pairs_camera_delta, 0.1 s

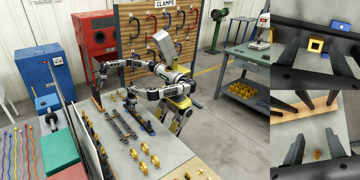R -342 -47 1682, -25 90 36, -52 -44 73, 40. L -27 165 1551, 4 84 53, -50 -45 74, 55. Base. Camera 1019, -4 -84 -53

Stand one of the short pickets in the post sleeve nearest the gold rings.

R: position x=-13 y=+12 z=+1 rotation rx=+0.0 ry=+0.0 rz=+0.0 | L: position x=+0 y=-15 z=-31 rotation rx=+2.3 ry=+4.2 rz=+4.1 | base forward=+0 left=+0 turn_left=+0.0
